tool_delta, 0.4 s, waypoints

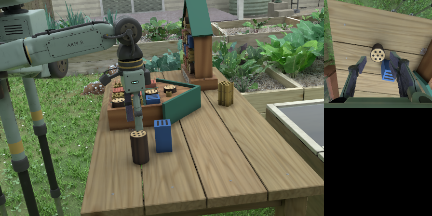R -96 373 860, 0 100 0, -25 0 97, 60. Base. Camera 505, -3 37 93, 100 7 0

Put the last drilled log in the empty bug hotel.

R498500541500500500500 B500500500
